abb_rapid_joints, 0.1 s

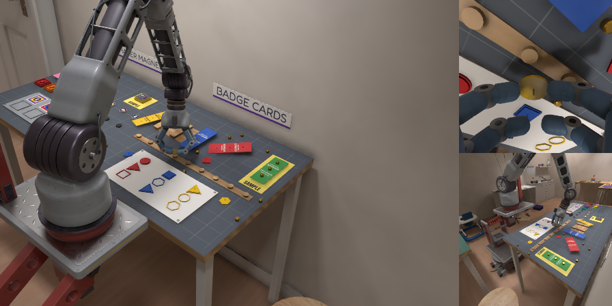R joints -15 44 112 -10 43 77, 688 86 842, -27 -20 -94, 60 -80 0, 24, tips 18 -21 131, 18 18 131, -18 13 129, -18 -14 129. Torso joints 448. Base. Camera -138 -694 1657, 67 46 -58, 59 -80 5
MoveAbsJ [-15.4,43.8,112.4,-10.2,42.8,77.0], vmax, fine, tool0;
g_MoveTo 23.5;
Set_thumb [18.4,-21.1,130.7];
Set_index [18.4,18.4,131.3];
Set_middle [-18.4,13.0,129.3];
Set_ring [-18.4,-13.5,128.7];
Set_torso [448.2];
Set_base [0.0,0.0,0.0];

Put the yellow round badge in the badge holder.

MoveAbsJ [-10.8,41.4,119.1,-8.7,39.3,81.5], vmax, fine, tool0;
g_MoveTo 8.6;
Set_thumb [18.4,-18.1,129.3];
Set_index [18.4,13.9,129.6];
Set_middle [-18.4,13.2,129.4];
Set_ring [-18.4,-13.8,128.9];
